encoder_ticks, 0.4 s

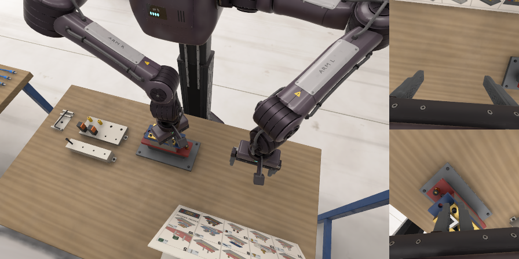R joints 102 -8 -119 88 -60 12 -46, 403 88 151, 0 -1 -100, 80 -60 1, 14. L joints 111 69 -128 108 -70 1 -53, 423 362 172, 0 0 -100, 1 -100 0, 110. Torso joints 870. Base. Camera 709 287 857, -46 -18 -87, -31 95 -3
3207,1953,691,3051,1370,2189,1519,14,3314,2833,589,3276,1248,2064,1445,110,870,0,0,2048

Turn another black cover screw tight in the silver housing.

3206,1953,693,3049,1368,2190,1521,0,3314,2833,589,3276,1249,2064,1445,110,870,0,0,2048
